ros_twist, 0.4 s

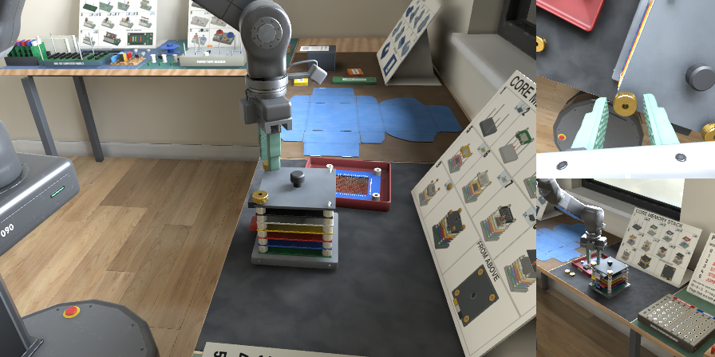R 591 138 886, 0 0 -100, 56 -83 0, 35. Base. Camera 789 -516 1241, -26 83 -50, 96 27 -4

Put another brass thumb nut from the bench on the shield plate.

twist: {linear: {x: -0.019, y: 0.095, z: 0.043}, angular: {x: 0.00, y: 0.00, z: 0.64}}
gripper: {position: 0.035}
cmd_vel: {linear: {x: 0.000, y: 0.000}, angular: {z: 0.000}}
